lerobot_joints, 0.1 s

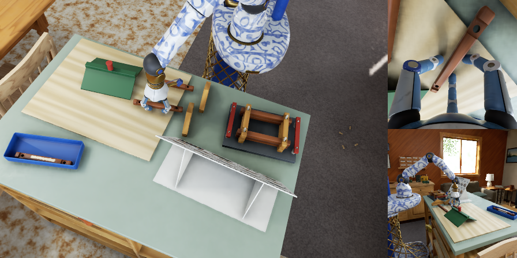R joints 33 47 -15 93 13 45 -47, 418 -348 26, -5 1 -100, 99 -11 -5, 43, tips 0 -28 147, 26 15 147, -27 15 147. Torso joints 573. Base. Camera 1100 -248 1022, -51 4 -86, -4 100 7
{"j1.pos": 32.9, "j2.pos": 46.9, "j3.pos": -14.8, "j4.pos": 92.5, "j5.pos": 13.1, "j6.pos": 44.6, "j7.pos": -46.7, "grip.pos": 31, "thumb_x.pos": 0.0, "thumb_y.pos": -28.3, "thumb_z.pos": 146.6, "index_x.pos": 26.0, "index_y.pos": 15.4, "index_z.pos": 146.6, "middle_x.pos": -26.6, "middle_y.pos": 15.3, "middle_z.pos": 146.7, "t1.pos": 572.6, "forward.pos": 0.0, "left.pos": 0.0, "turn_left.pos": 0.0}

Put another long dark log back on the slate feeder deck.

{"j1.pos": 32.9, "j2.pos": 46.9, "j3.pos": -14.8, "j4.pos": 92.5, "j5.pos": 13.1, "j6.pos": 44.6, "j7.pos": -46.7, "grip.pos": 24, "thumb_x.pos": 0.0, "thumb_y.pos": -19.7, "thumb_z.pos": 149.4, "index_x.pos": 22.6, "index_y.pos": 13.0, "index_z.pos": 146.5, "middle_x.pos": -23.2, "middle_y.pos": 12.9, "middle_z.pos": 146.6, "t1.pos": 572.7, "forward.pos": 0.1, "left.pos": 0.1, "turn_left.pos": 0.0}
